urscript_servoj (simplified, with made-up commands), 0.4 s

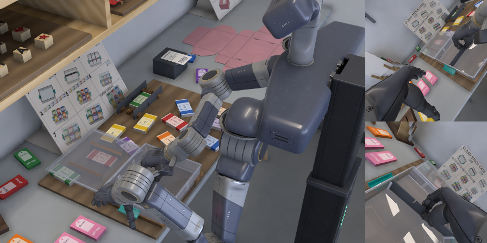R joints -14 62 -90 85 20 -92 92, 403 152 51, 10 -4 -99, 99 13 9, 0, tips 15 38 124, 24 53 124, 7 50 125, -10 43 56, -22 42 51. L joints 90 37 -40 115 65 -109 -31, 342 402 173, 0 0 -100, -94 34 0, 96, tips 15 12 123, 21 -106 124, 4 -106 125, -13 -107 122, -28 -104 102. Torso joints 591. Base. Camera -250 1098 1188, 39 -68 -62, -87 -50 0
right: servoj([-0.2506, 1.0810, -1.5708, 1.4896, 0.3478, -1.6140, 1.6020])
right: rq_move(255)
right: set_thumb([0.015, 0.038, 0.124])
right: set_index([0.024, 0.053, 0.124])
right: set_middle([0.007, 0.050, 0.125])
right: set_ring([-0.010, 0.043, 0.056])
right: set_little([-0.022, 0.042, 0.051])
left: servoj([1.5745, 0.6533, -0.7040, 2.0016, 1.1273, -1.9030, -0.5367])
left: rq_move(0)
left: set_thumb([0.015, 0.012, 0.123])
left: set_index([0.021, -0.106, 0.124])
left: set_middle([0.004, -0.106, 0.125])
left: set_ring([-0.013, -0.107, 0.122])
left: set_little([-0.028, -0.104, 0.102])
set_torso([0.591])
set_base([0.000, 0.000, 0.0000])

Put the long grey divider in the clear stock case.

right: servoj([-0.2489, 1.0715, -1.5776, 1.4833, 0.3387, -1.6041, 1.6059])
right: set_thumb([0.015, 0.037, 0.124])
right: set_index([0.024, 0.054, 0.124])
right: set_middle([0.007, 0.051, 0.125])
right: set_little([-0.021, 0.041, 0.051])
set_base([0.000, 0.000, -0.0001])
